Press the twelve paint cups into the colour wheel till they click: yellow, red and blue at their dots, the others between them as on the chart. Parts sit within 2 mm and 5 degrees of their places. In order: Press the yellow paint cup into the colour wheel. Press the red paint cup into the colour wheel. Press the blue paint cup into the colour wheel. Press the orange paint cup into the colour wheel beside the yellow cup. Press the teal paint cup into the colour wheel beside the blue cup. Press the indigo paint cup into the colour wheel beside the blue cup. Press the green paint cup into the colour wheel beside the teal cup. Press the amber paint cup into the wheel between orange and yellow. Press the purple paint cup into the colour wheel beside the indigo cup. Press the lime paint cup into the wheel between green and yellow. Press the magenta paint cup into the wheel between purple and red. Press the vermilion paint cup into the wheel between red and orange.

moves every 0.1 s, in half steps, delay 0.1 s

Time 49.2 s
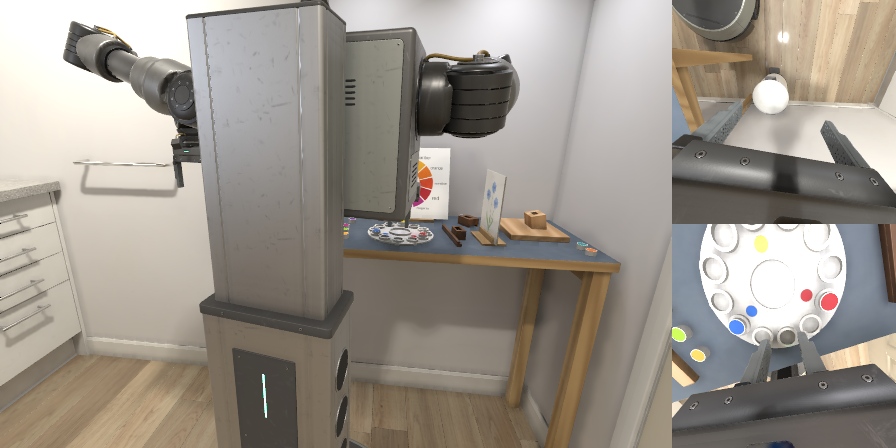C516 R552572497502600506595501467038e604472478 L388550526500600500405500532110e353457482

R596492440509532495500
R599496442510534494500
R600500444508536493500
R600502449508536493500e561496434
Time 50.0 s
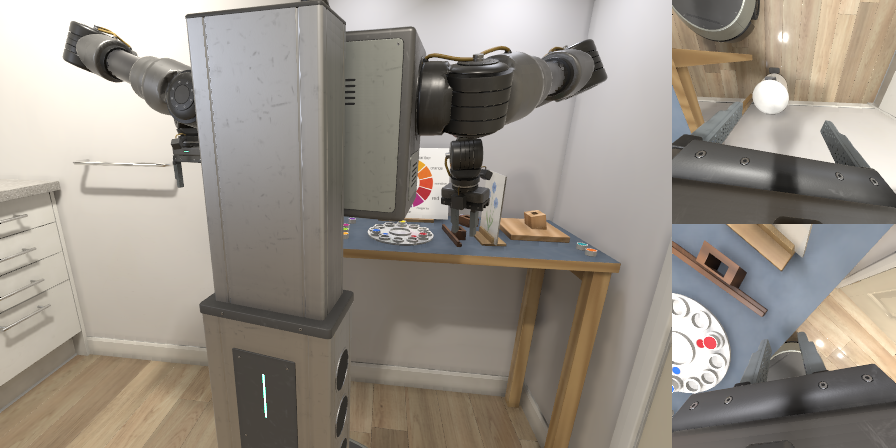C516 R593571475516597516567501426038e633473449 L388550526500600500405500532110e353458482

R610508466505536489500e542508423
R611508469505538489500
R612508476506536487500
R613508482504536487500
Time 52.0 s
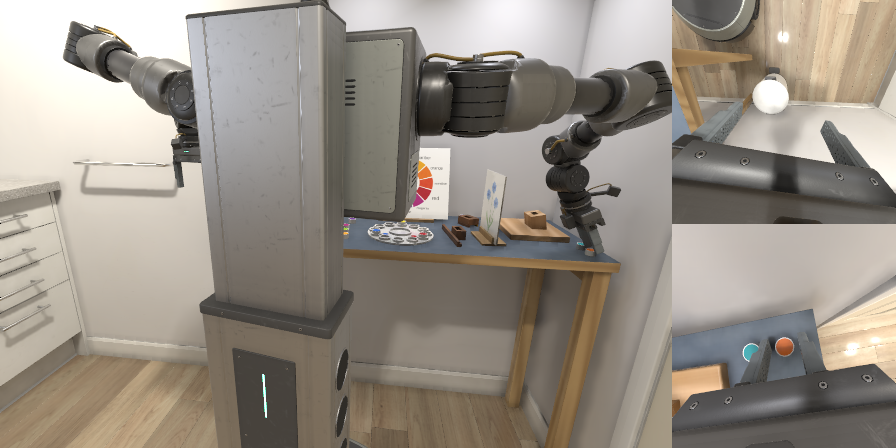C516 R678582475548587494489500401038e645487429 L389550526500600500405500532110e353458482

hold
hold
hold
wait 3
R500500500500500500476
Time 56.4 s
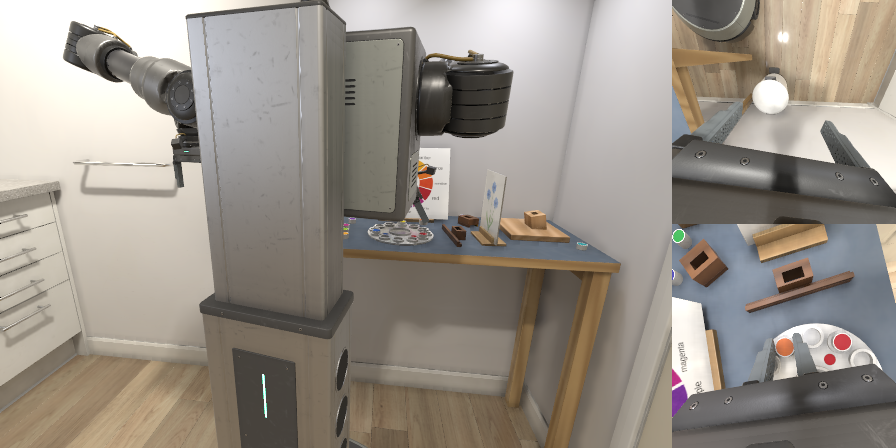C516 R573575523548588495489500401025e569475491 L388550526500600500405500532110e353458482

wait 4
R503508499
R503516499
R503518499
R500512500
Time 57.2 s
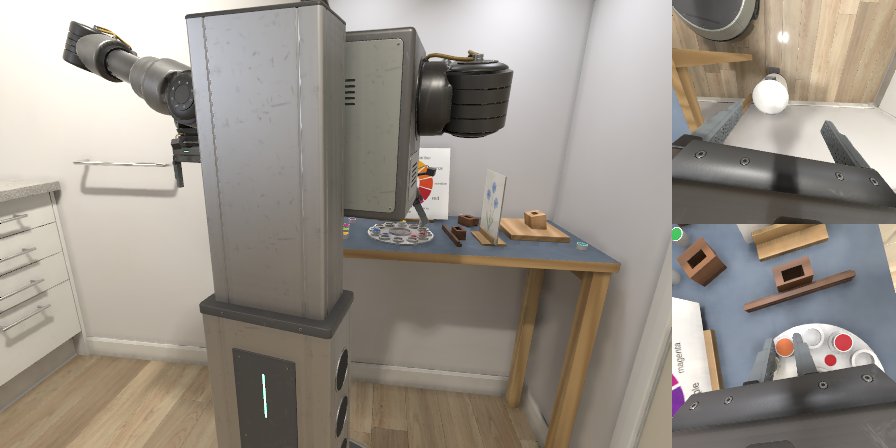C516 R573577523548588494489500401025e569477491 L388550526500600500405500532110e353458482

R500510500
R500512500
R501514498
R503518499
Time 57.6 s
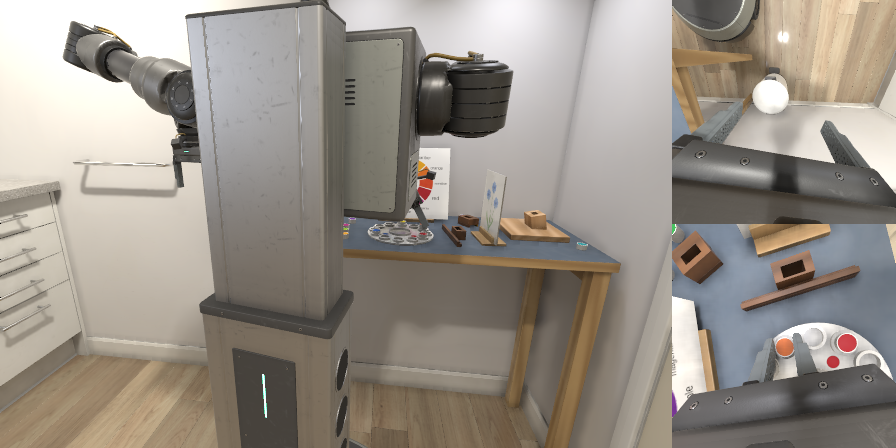C516 R573580523548588494489500401025e569479492 L388550526500600500405500532110e353458482

R503518499
R505522498
hold
hold
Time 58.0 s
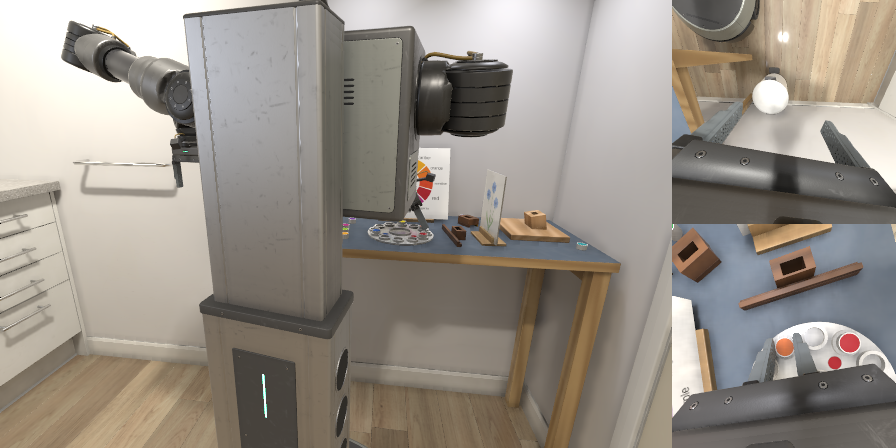C516 R573581523549587495489501401025e569480492 L388550525500600500405500532110e353458482

R504510497
R503504499
R501502498
L502498501
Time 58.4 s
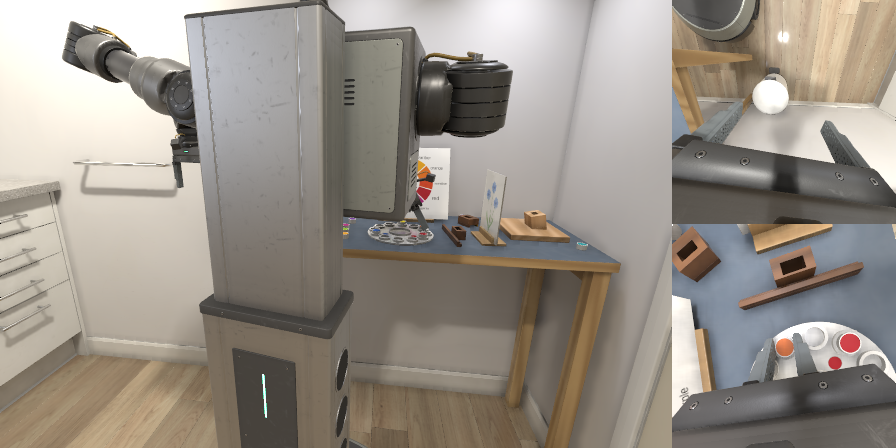C516 R573581523548587495489500401025e569479492 L388550526500600500405500532110e353458482

hold
L500500500
hold
R501502498500500500513
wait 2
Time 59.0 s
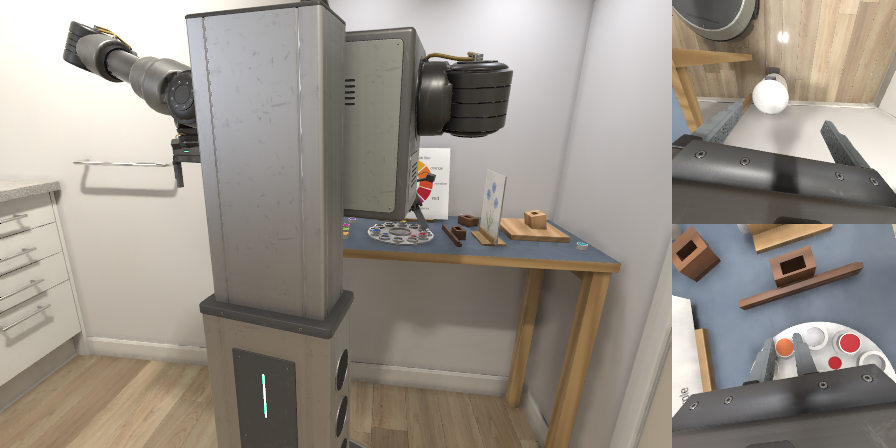C516 R573581523548587495489501401029e569479492 L388550526500600500405500532110e353458482

hold
R501494498
R503484499
R507466499500502500500
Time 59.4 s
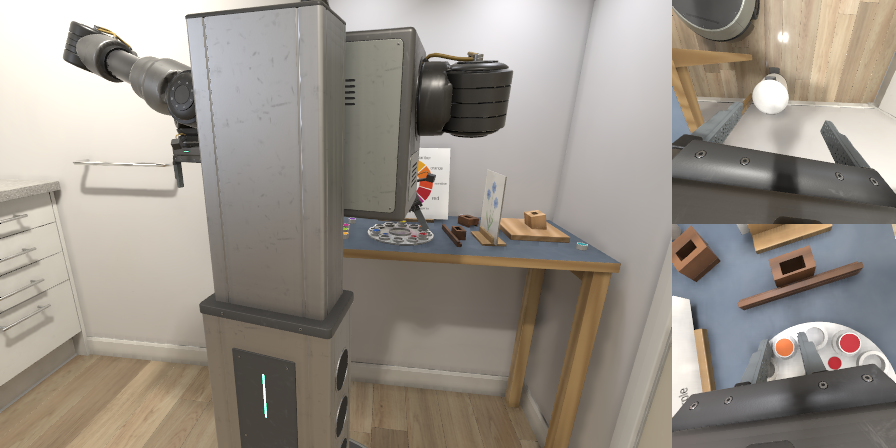C516 R573580523548587495489500401038e569478491 L388550526500600500405500532110e353458482

R513444495499504502500
R526426488499508502500e528436483
R540412482502510501500e539424474
R550408480502512501500e540418468
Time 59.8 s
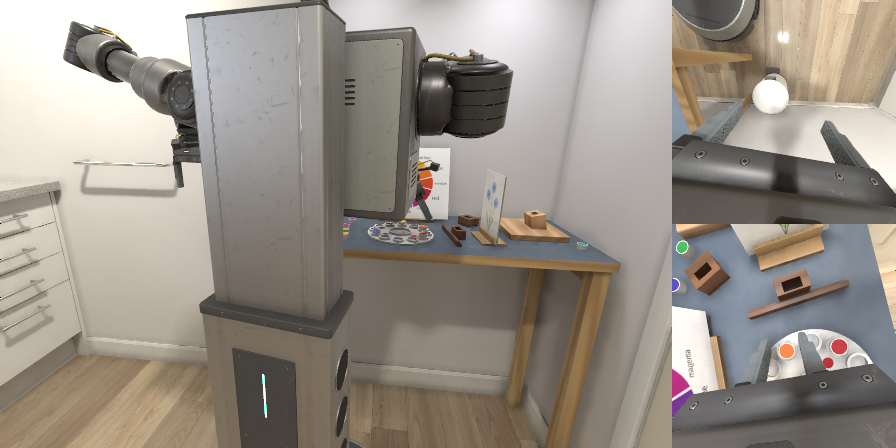C516 R577568521547588493485500401038e575466488 L388550526500600500405500532110e353458482

R555408478501514503500e536414462
R561410476502514501500e539418457
R561412474502516501500
R565414471504516502500
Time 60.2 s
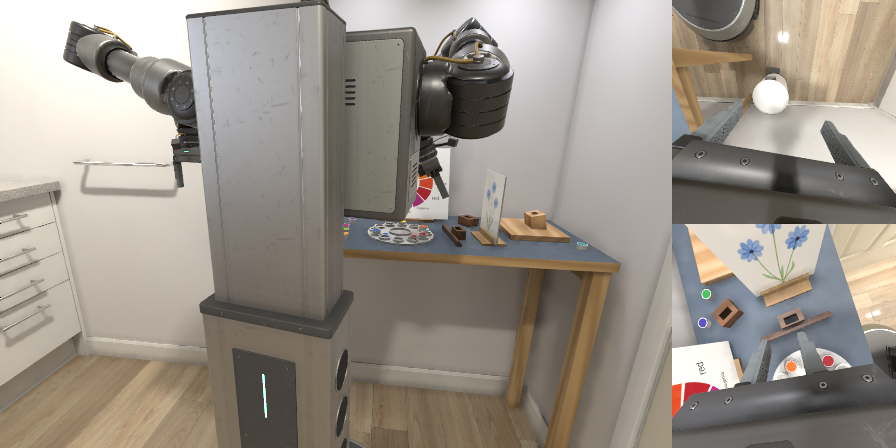C516 R589549517546588490476502403038e584450480 L388550526500600500405500532110e353458482

R569418471504516502500
R575424470504516500500
R577432469504518500500e541454447
R584444465504518502500e532452447
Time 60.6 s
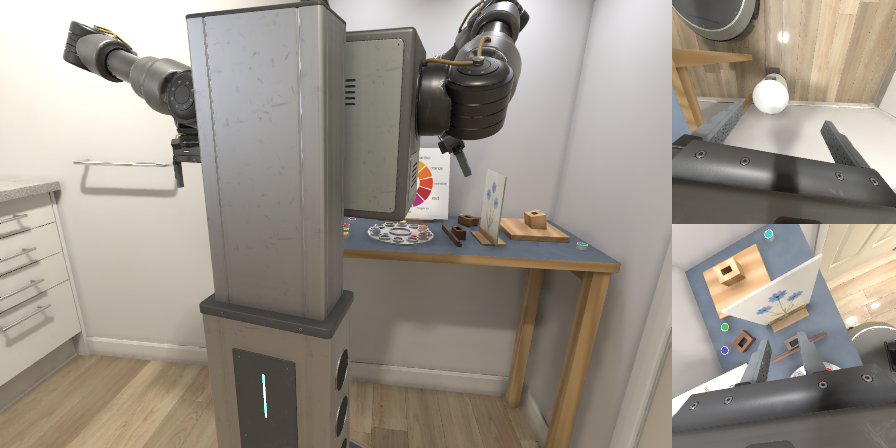C516 R604532511544589488465505406038e595440468 L388550526500600500405500532110e353458482

R590460466504518502500e535466450
R595484464503518504500e547490458
R597510465501518503500
R594534466501516503500
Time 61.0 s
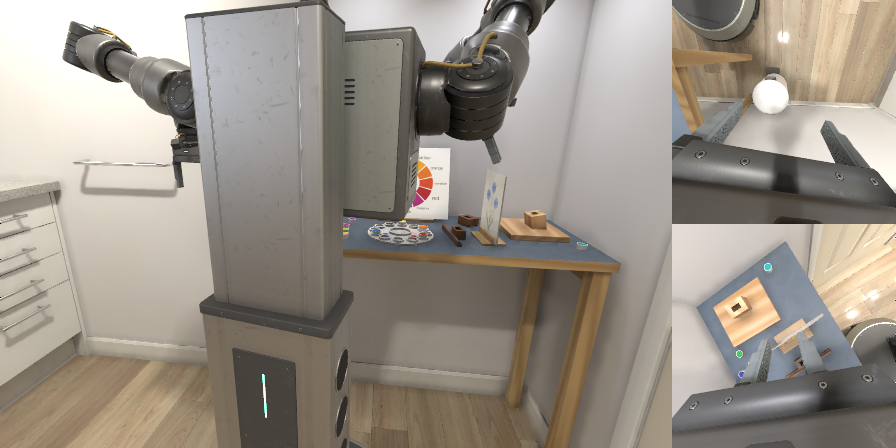C516 R622526504540591485453506412038e604436460 L388550526500600500405500532110e353458482

R591550468500516504500
R586560470500518504500
R581568470498518504500
R577572473499516502500
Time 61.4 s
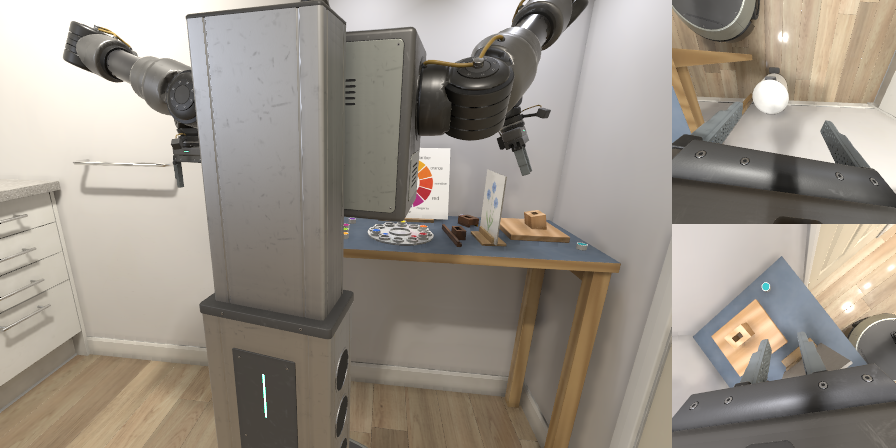C516 R641537498534592480442504419038e616447457 L388550526500600500405500532110e353458482

R577574475499516502500
R576574477500516504500
R576576477500516504500e536582500
R574578476501514503500e532588502
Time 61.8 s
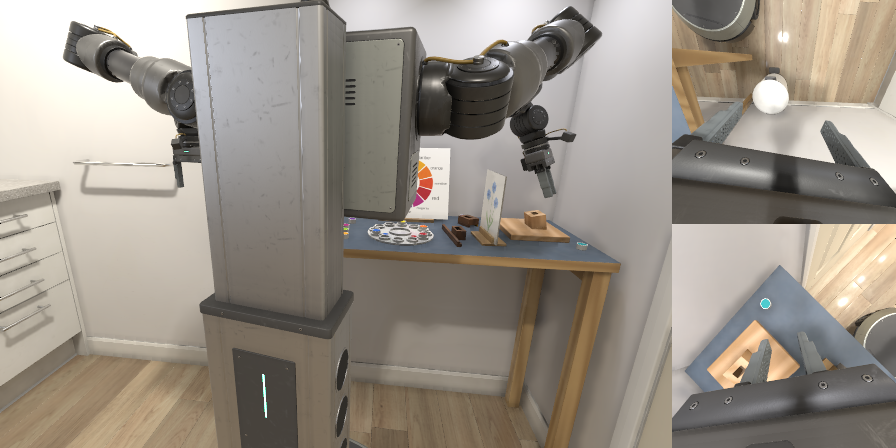C516 R657552493529592475433501426038e624463457 L388550526500600500405500532110e353458482

R571580477499512502500e522590506
R566576479500512500500e512582508
R560572482502510501500e506586510
R549562486502508501500e500578513
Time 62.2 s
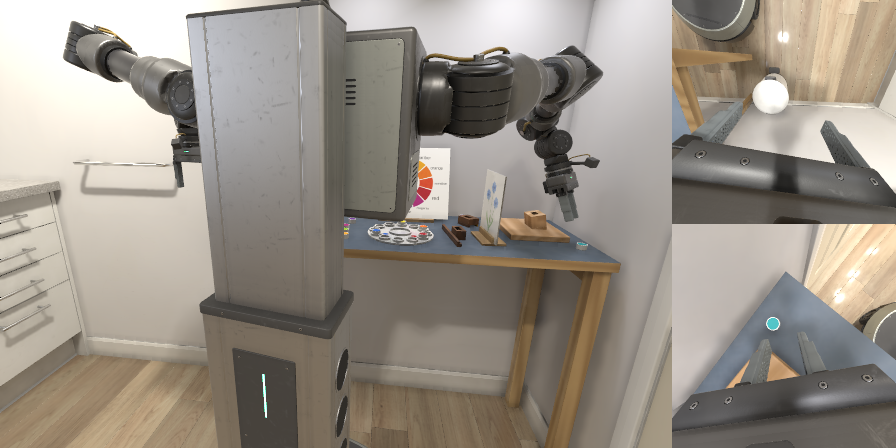C516 R671568488525593472426499433038e627481459 L389550526500600500405500532110e353458482

R537554489502506501500e493566514
R523544493e493556510
R511536496501502498500e493546505
R504528497
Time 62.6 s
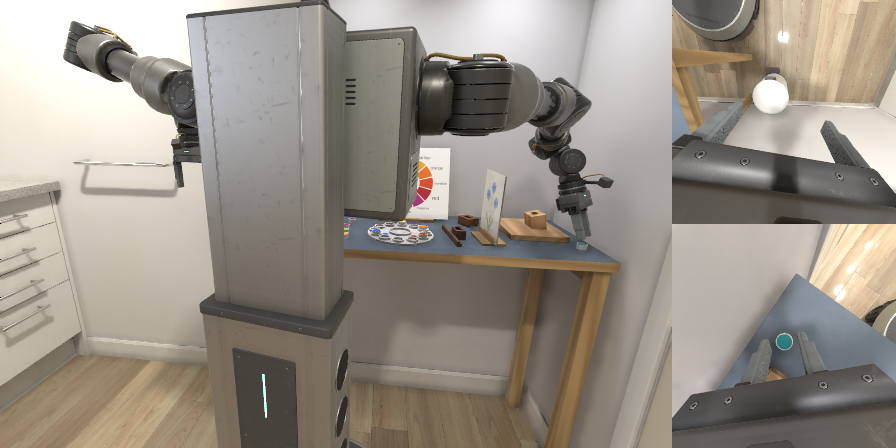C516 R678579486523593472424499436038e626494461 L389550526500600500405500532110e353458482

R500522500
R500514500
hold
hold
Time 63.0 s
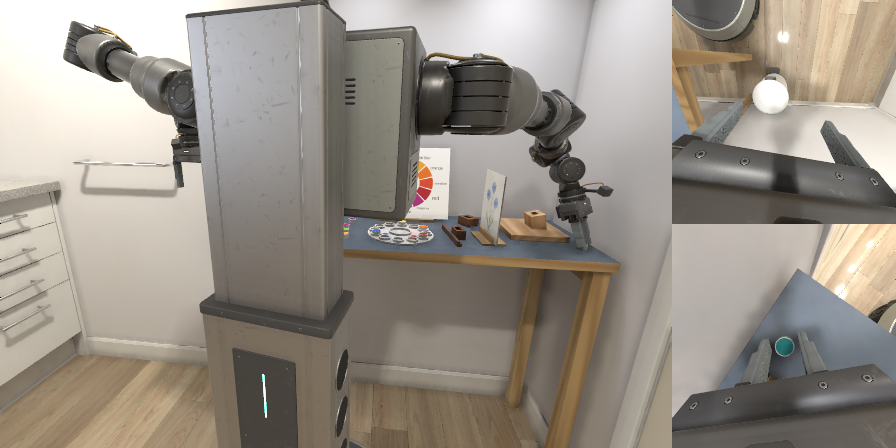C516 R679583486524593472423500436038e625496462 L388550526500600500405500532110e353458482

hold
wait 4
R500500500500500500476
hold
hold
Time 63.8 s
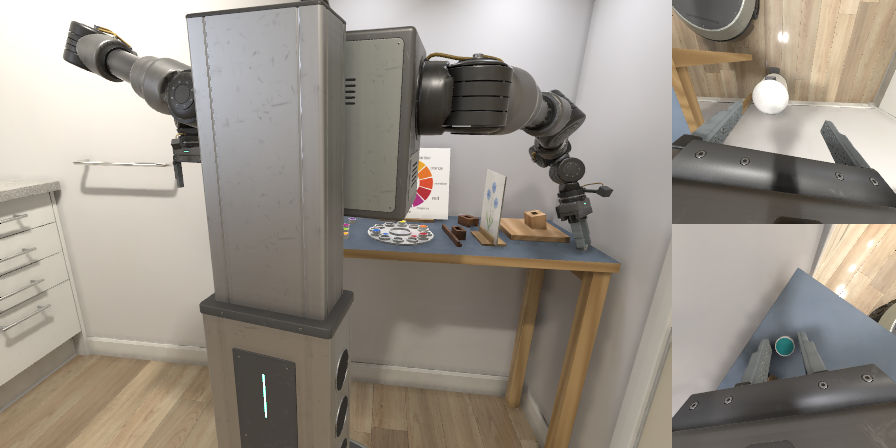C516 R679583486524593472423500436026e625496462 L388550526500600500405500532110e353458482

hold
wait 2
R500496500
R500488500
R493478501
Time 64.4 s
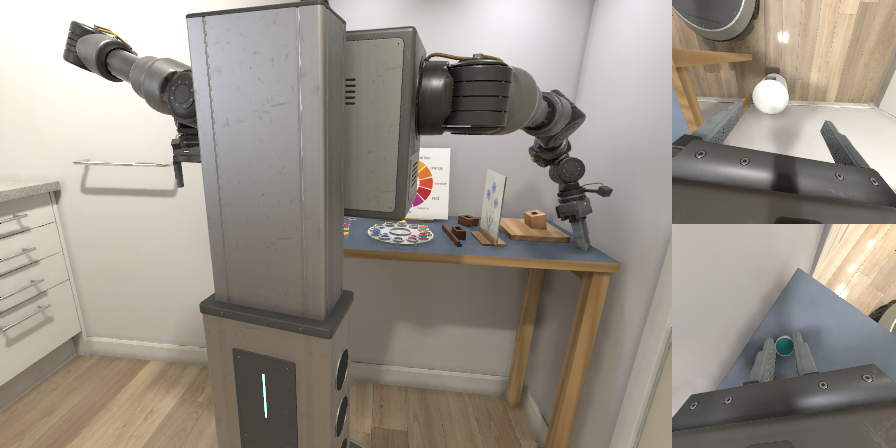C516 R679582486524593472423500436025e625496462 L388550526500600500405500532110e353458482

R479468506500498500500
R462456510500496500500
R446442516500494500500
R432432520499490502500
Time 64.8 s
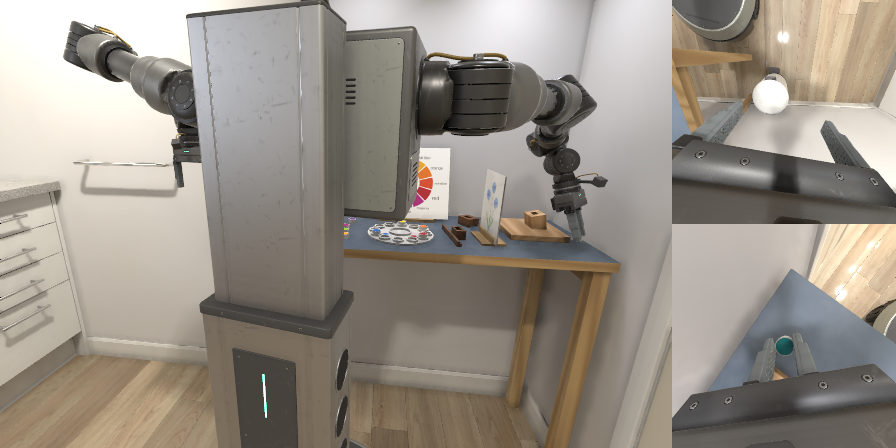C516 R672573488525593473425501434025e629485458 L389550526500600500405500532110e353458482

R427426522499490502500
R427422522499490502500e492426494
R430420521499488502500e479414501
R430418520499488502500e473414505
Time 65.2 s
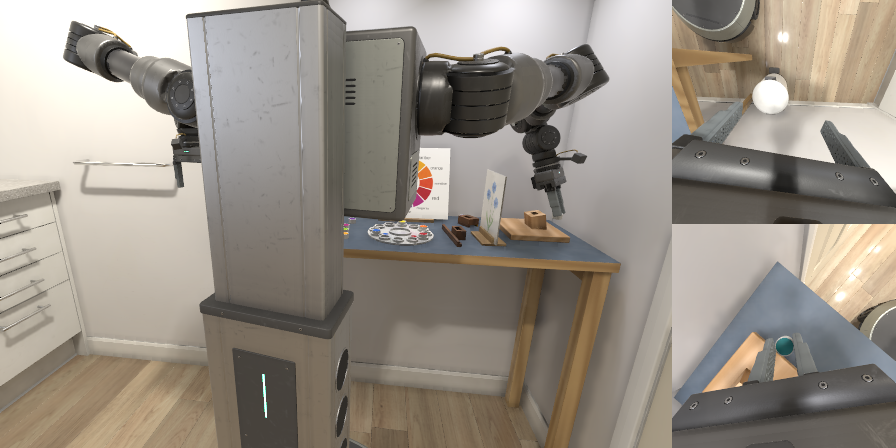C516 R657557493527593475431500428025e628470456 L389550526500600500405500532110e353458482

R432416520500488500500e466414506 L500500500
R431416522500488500500e458416509
R432420520497488501500e453424510
R429422523499488502500e448426510
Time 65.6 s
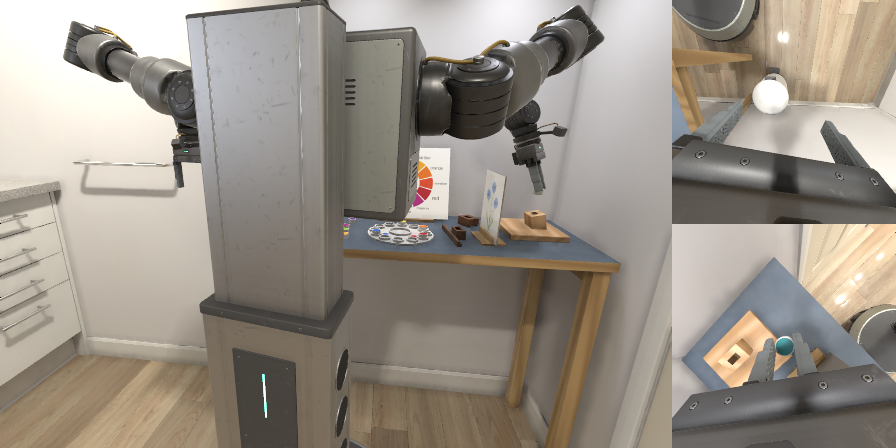C516 R643540497529593477438500422025e620453456 L389550526500600500405500532110e353458482

R427424527499488502500e443430512
R427432527500490500500e445442513
R432444525500492500500e446450516
R441460520499494502500e448460515
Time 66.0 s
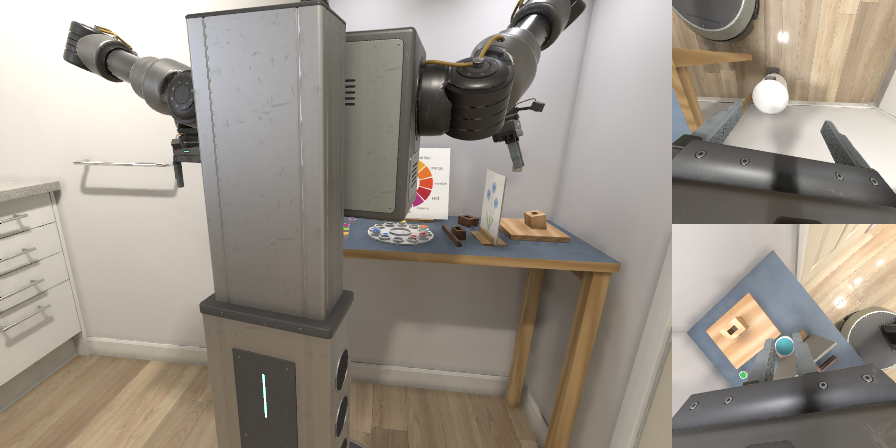C516 R628526502531593480444500417025e609440459 L388550526500600500405500532110e353458482

R451472518499496502500
R462484515500496500500
R475492510 L501498498
R487498505
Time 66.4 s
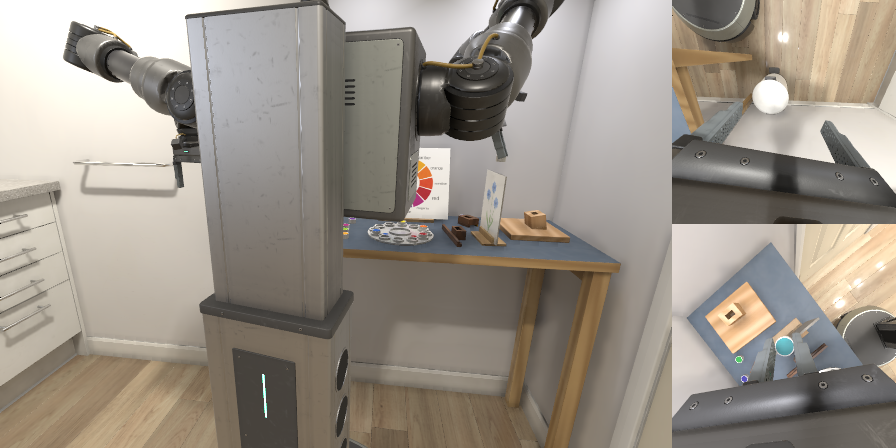C516 R619522505531593480446500416025e602436461 L388550526500600500405500532110e353458482

hold
hold
hold
B500500503
B500500515
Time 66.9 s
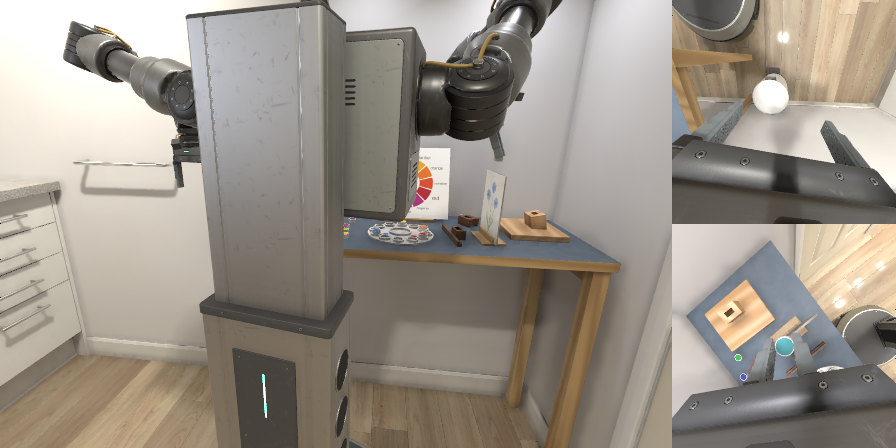C516 R618522505531593480446500416025e602436461 L388550525500600500405500531110e352458482

B500500531
R496498503 L496500498 B500500547
L494502499 B500500559
R495498502 L495502497 B500500568
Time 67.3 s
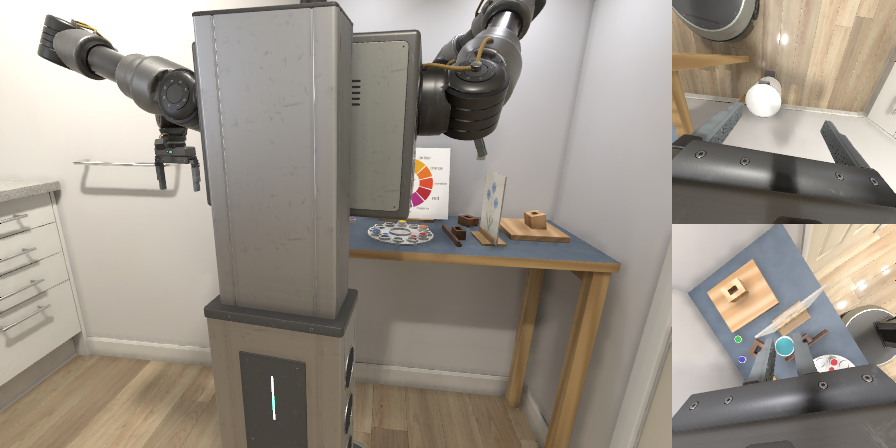C516 R605522521533593484457500410025e593436475 L374550512500600500402500519110e344458464

R497498501500498500500 B500500571
B500500568
B500500563
B500500554
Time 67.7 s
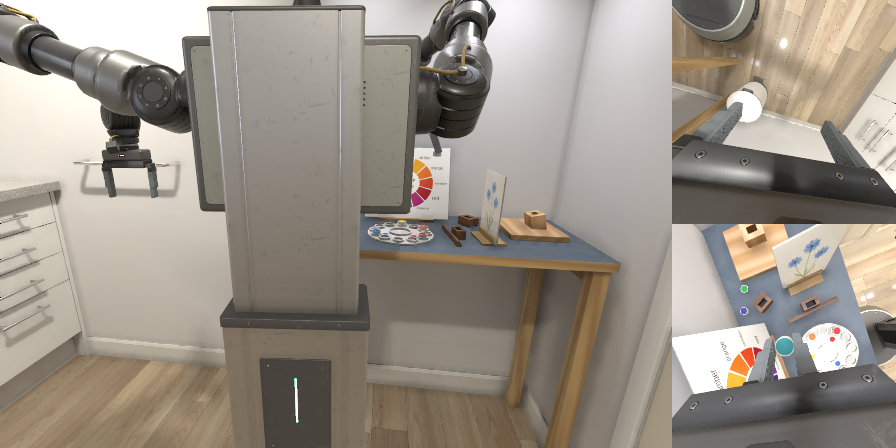C516 R578522542536593491477500403025e576436495 L353550486500600500400500499110e334458433

B500500541
R503500499 L502500501 B500500525
R505502498 L503498504
R507502499
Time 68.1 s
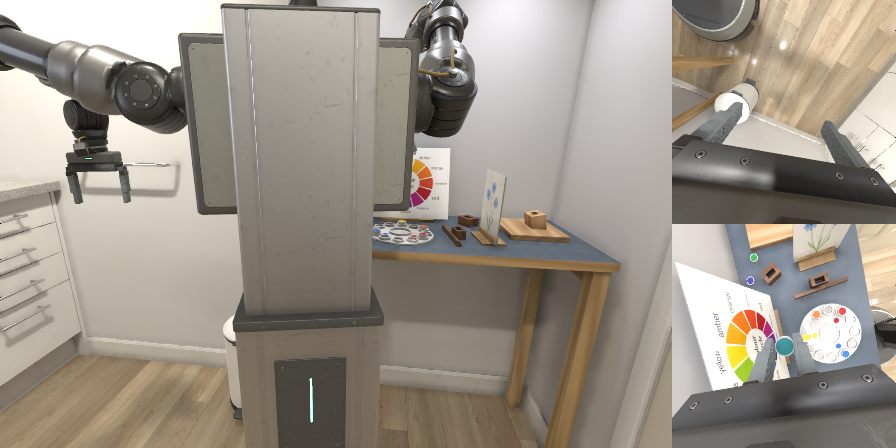C516 R565522549537593495485500401025e568436502 L347550475500600500400500491110e332458420

hold
hold
R498498499500502500500
hold
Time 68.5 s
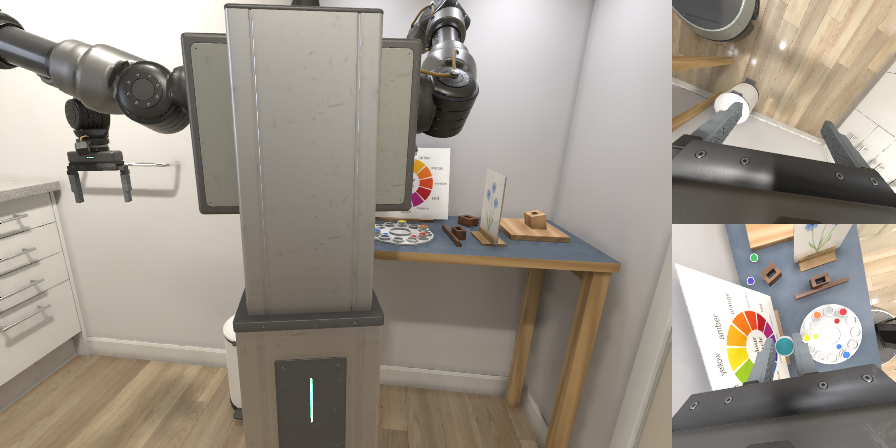C516 R566522549536593494485500401025e569436502 L347550475500600500400500491110e332458421

hold
hold
R497508496
R489518490
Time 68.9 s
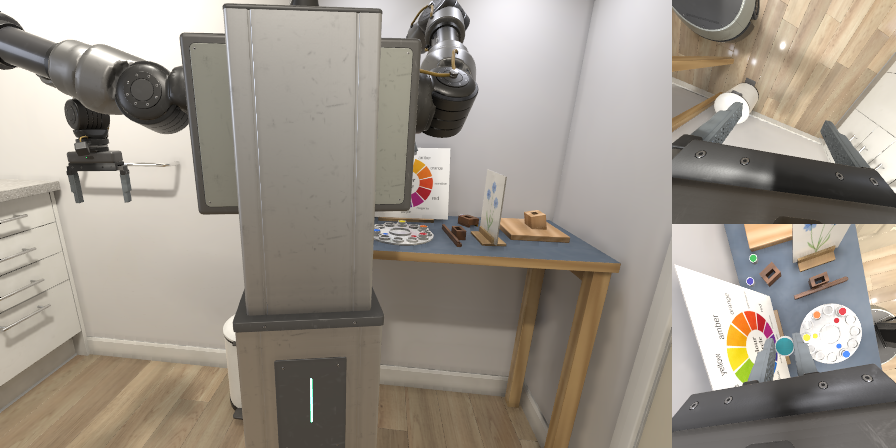C516 R566523549536593494484500401025e569436502 L347550475500600500400500491110e332458421

R478534481
R471550473
R462568464
R455578460
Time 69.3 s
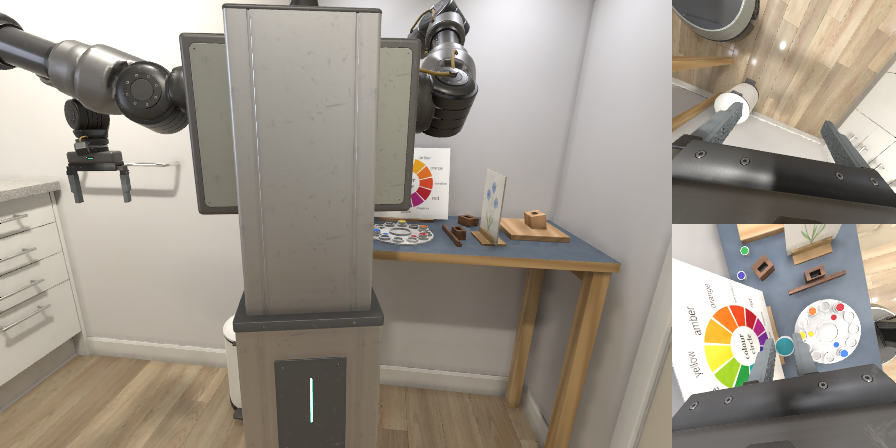C516 R561532544536593494484500401025e570441505 L347550475500600500400500491110e332458421

R451584459
R449584459e480542528
R447584459e471544528
R445580458
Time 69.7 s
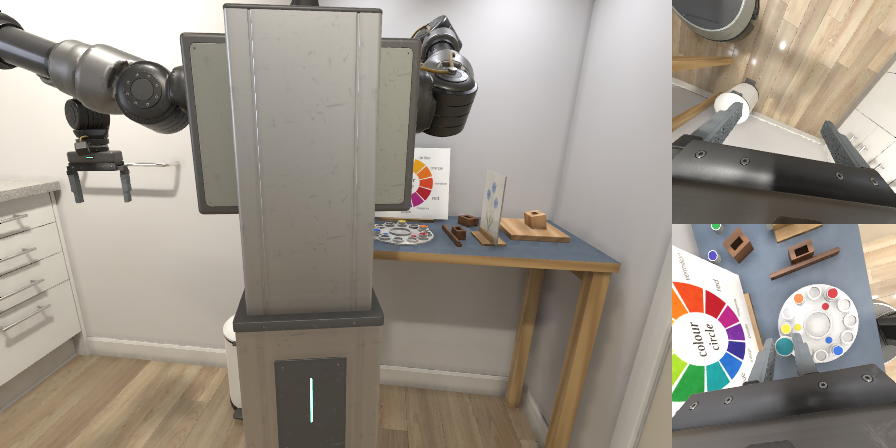C516 R550550535536593494484500401025e566450510 L347550475500600500400500491110e332458421

R445578458
R445576458
R449570462
R456560467
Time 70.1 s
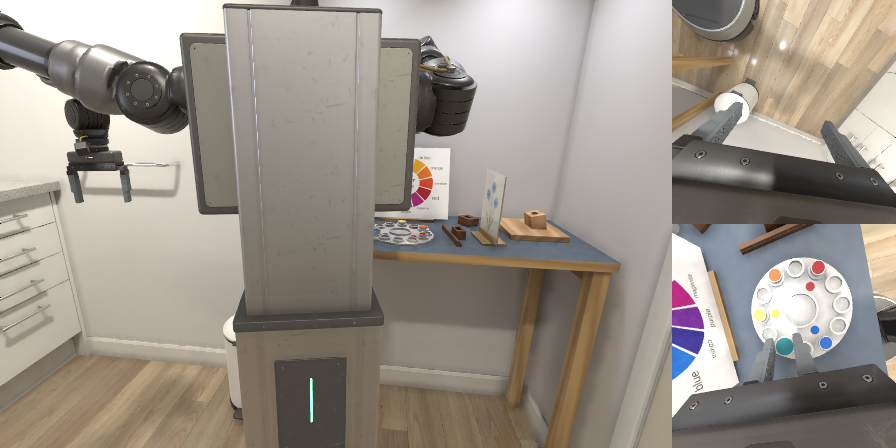C516 R539566526536593494484500401025e558461516 L347550475500600500400500491110e332458421

R468548475
R477540480
R487530489
R495518496
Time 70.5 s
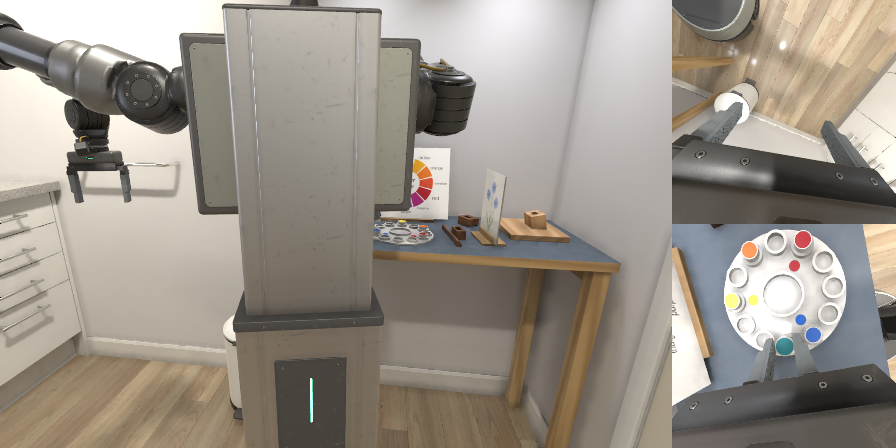C516 R534574522536593494484500401025e553468518 L347550475500600500400500491110e332458421

R498508499e493502501
hold
R500500500
hold
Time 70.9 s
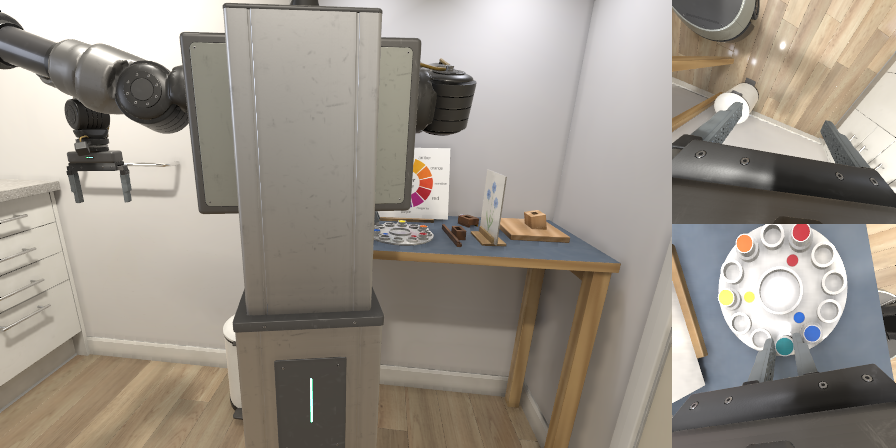C516 R533575522536593494484500401025e552468518 L347550475500600500400500491110e332458421

hold
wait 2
R500506500
R500514500
R500516500
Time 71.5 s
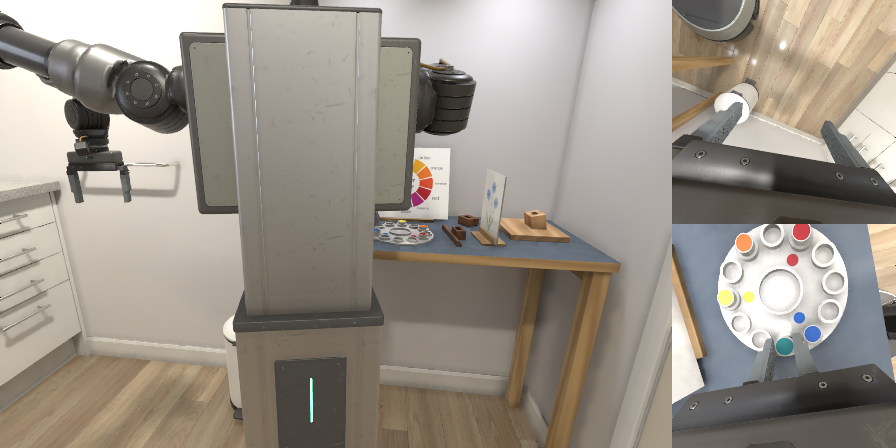C516 R534577522536593494484500401025e552470518 L347550475500600500400500491110e332458421

R500514500
R501512498
R501512498
R500514500
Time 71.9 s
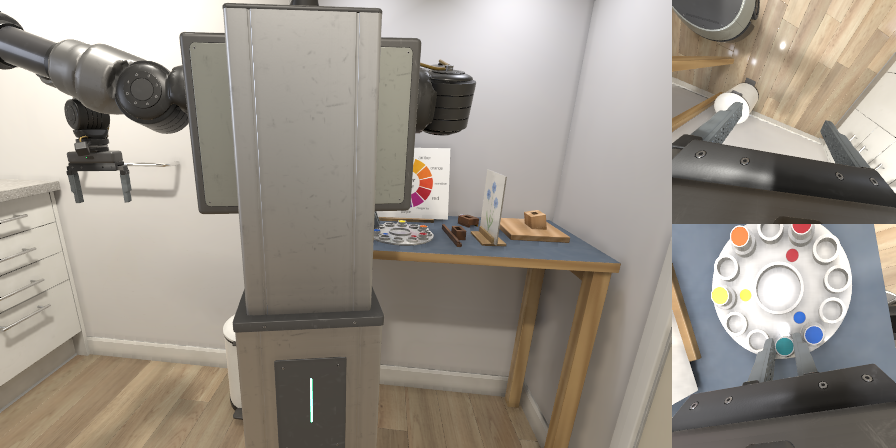C516 R534579522536593494484500401025e552472519 L347550475500600500400500491110e332458421

R502518501
R505522498
R505520498
R505522498
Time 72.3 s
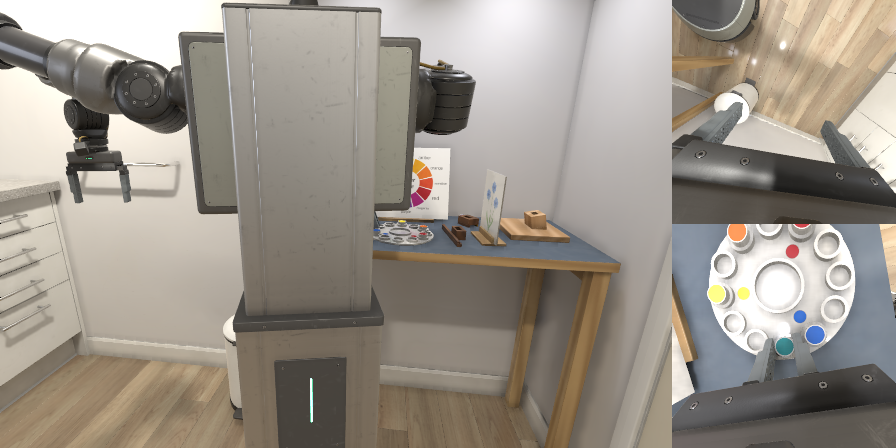C516 R533581522536593495484500401025e551474519 L347550475500600500400500491110e332458421

R505518498
R503510499
R503502499
hold
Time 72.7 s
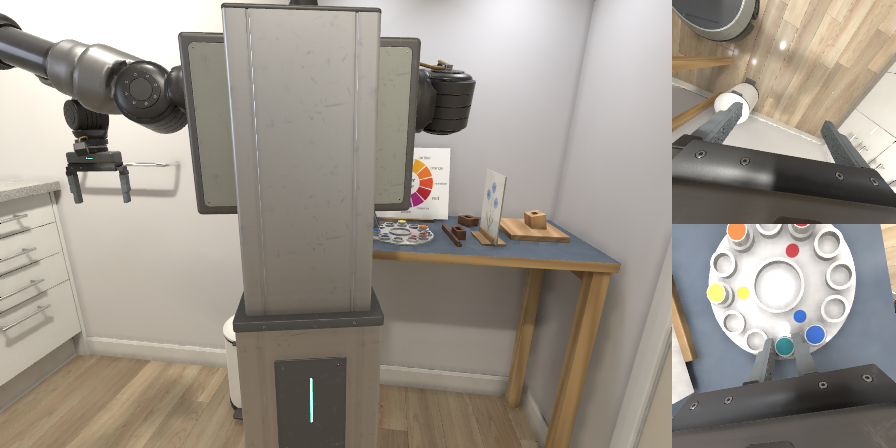C516 R533581522536593494484500401025e551473519 L347550475500600500400500491110e332458421

R503500499
hold
hold
R503500499500500500510
hold
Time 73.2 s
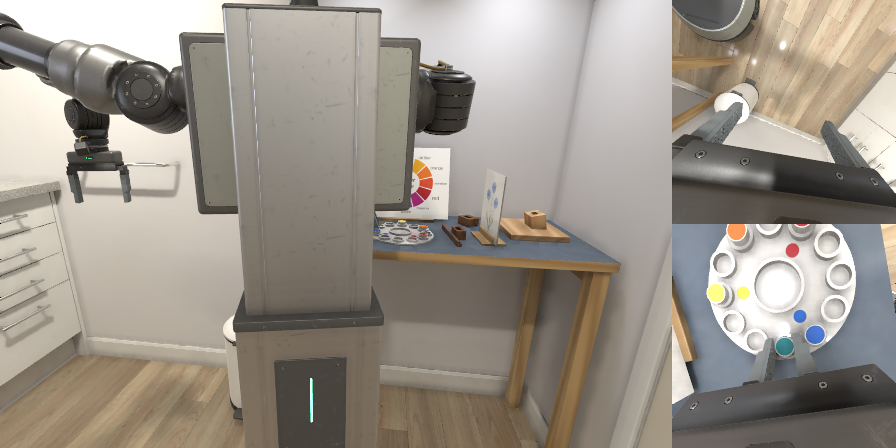C516 R533581522536593495484500401027e551473519 L347550475500600500400500491110e332458421

hold
hold
hold
R500490500
R504478502
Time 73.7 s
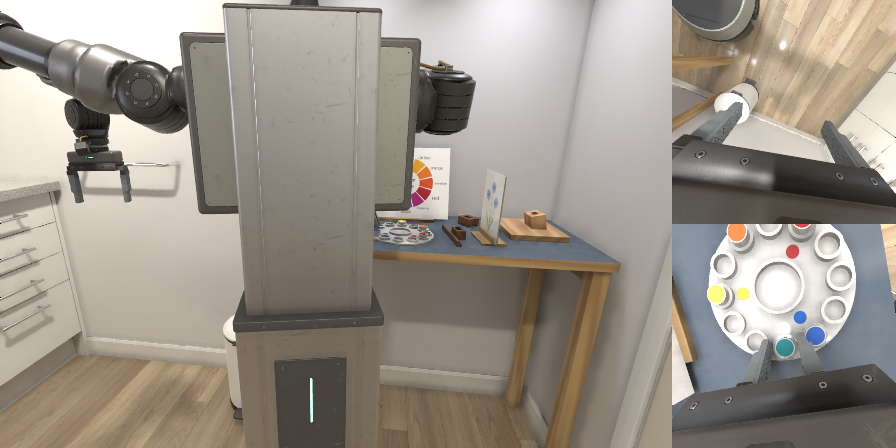C516 R534580522536593494484500401035e552473519 L347550476500600500400500491110e332458421

R519464507
R538456514e535456488
R563448522499502502500
R580442528500504504500
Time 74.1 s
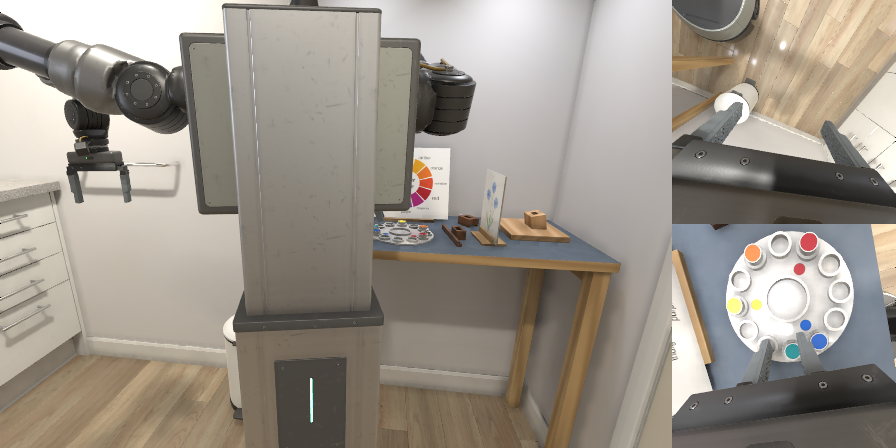C516 R541572525536593494484500401035e559465517 L347550475500600500400500491110e332458421

R592444531502512510500
R596450531503518512500
R598456532504524515500
R598460532505526518500e621492448
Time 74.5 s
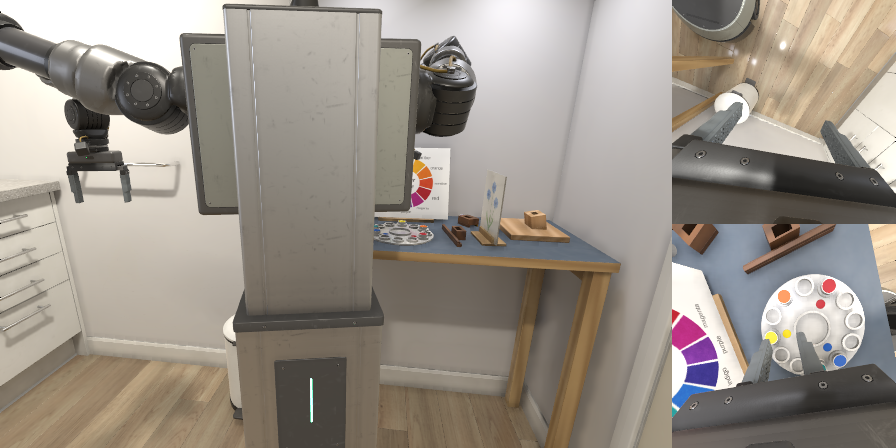C516 R560561532527596492473500404035e582458509 L347550475500600500400500491110e332458421

R601464531508530520500e619504442
R601468531510530520500e608506439
R601474534510530520500e590506439
R601478535513532520500e579512443
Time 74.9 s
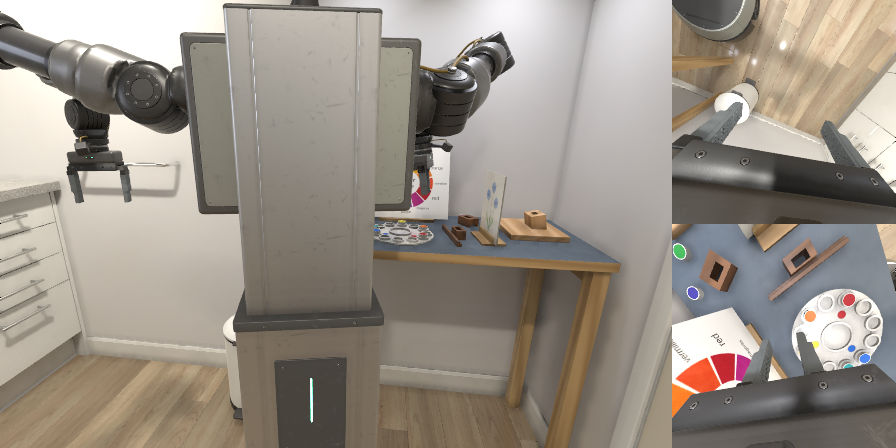C516 R581554539510599494453499412035e605458497 L347550475500600500400500491110e332458421

R600484537514532518500e575532447
R601490540515532519500
R602506547515532519500
R597518552516532517500e533546483
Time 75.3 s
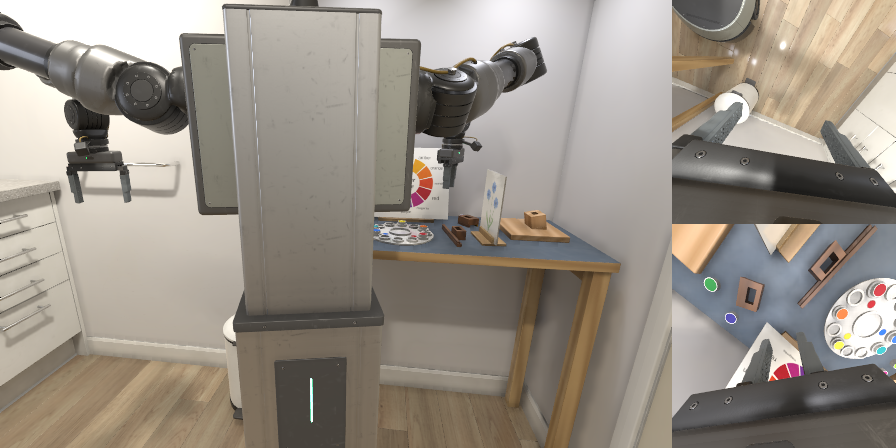C516 R601552548496600503434499425035e618465488 L347550475500600500400500491110e332458421

R585538559515530514500e521564497
R572558562516528512500
R552572558515524510500
R534572550513520506500
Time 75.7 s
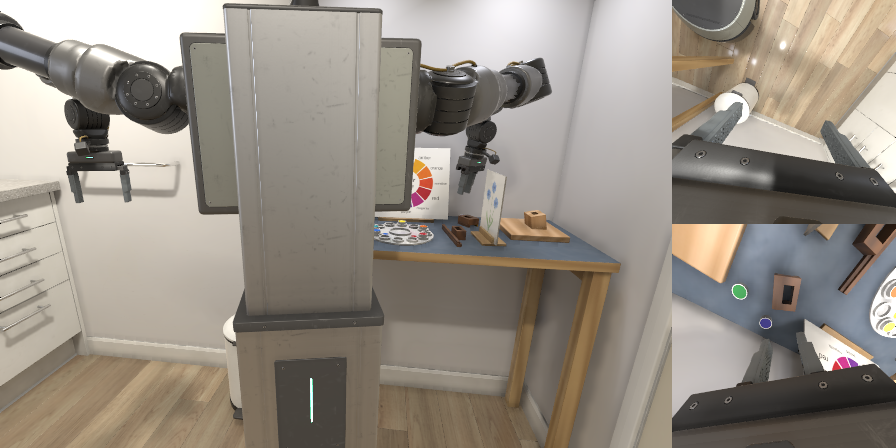C516 R617563560487598515421499439035e620478489 L347550476500600500400500491110e332458421

R516564536511516505500
R505554527509510504500
R498538517505506503500
R497524510504504500500
